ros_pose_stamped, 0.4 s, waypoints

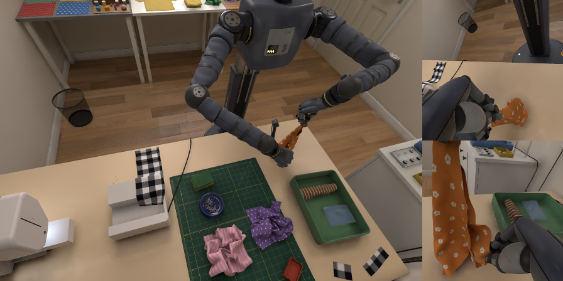R 495 -60 874, -34 25 -91, 59 81 0, 0, tips 14 44 124, 21 52 126, 4 50 125, -12 47 122, -28 49 110. L 437 36 1037, 18 17 -97, 71 66 25, 0, tips 11 -49 123, 21 -43 123, 3 -57 128, -13 -47 121, -28 -49 110. Base. Camera 874 -573 1677, -54 23 -81, 28 96 8
right_pose: {position: {x: 0.4947, y: -0.0601, z: 0.8741}, orientation: {x: -0.303, y: -0.928, z: -0.067, w: 0.207}}
right_gripper: {position: 0.0000}
right_thumb: {thumb_x: 0.0141, thumb_y: 0.0444, thumb_z: 0.1244}
right_index: {index_x: 0.0210, index_y: 0.0522, index_z: 0.1261}
right_middle: {middle_x: 0.0044, middle_y: 0.0503, middle_z: 0.1254}
right_ring: {ring_x: -0.0124, ring_y: 0.0473, ring_z: 0.1220}
right_little: {little_x: -0.0280, little_y: 0.0489, little_z: 0.1097}
left_pose: {position: {x: 0.4373, y: 0.0361, z: 1.0373}, orientation: {x: 0.394, y: 0.911, z: 0.114, w: 0.049}}
left_gripper: {position: 0.0000}
left_thumb: {thumb_x: 0.0108, thumb_y: -0.0490, thumb_z: 0.1227}
left_index: {index_x: 0.0205, index_y: -0.0426, index_z: 0.1228}
left_middle: {middle_x: 0.0033, middle_y: -0.0573, middle_z: 0.1284}
left_ring: {ring_x: -0.0126, ring_y: -0.0473, ring_z: 0.1212}
left_little: {little_x: -0.0279, little_y: -0.0487, little_z: 0.1095}
base: {forward: 0.0000, left: 0.0000, turn_left: 0.000}

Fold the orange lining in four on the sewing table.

right_pose: {position: {x: 0.4910, y: -0.0790, z: 0.8898}, orientation: {x: -0.342, y: -0.915, z: -0.075, w: 0.202}}
right_thumb: {thumb_x: 0.0180, thumb_y: 0.0728, thumb_z: 0.1100}
right_index: {index_x: 0.0193, index_y: 0.0342, index_z: 0.1182}
right_middle: {middle_x: 0.0048, middle_y: 0.0421, middle_z: 0.1213}
right_ring: {ring_x: -0.0124, ring_y: 0.0472, ring_z: 0.1220}
right_little: {little_x: -0.0279, little_y: 0.0488, little_z: 0.1097}
left_pose: {position: {x: 0.4374, y: 0.0362, z: 1.0374}, orientation: {x: 0.394, y: 0.911, z: 0.114, w: 0.049}}
left_thumb: {thumb_x: 0.0179, thumb_y: -0.0725, thumb_z: 0.1110}
left_index: {index_x: 0.0186, index_y: -0.0325, index_z: 0.1170}
left_middle: {middle_x: 0.0048, middle_y: -0.0418, middle_z: 0.1209}
left_ring: {ring_x: -0.0125, ring_y: -0.0480, ring_z: 0.1211}
left_little: {little_x: -0.0278, little_y: -0.0487, little_z: 0.1095}
base: {forward: -0.0001, left: 0.0000, turn_left: 0.001}
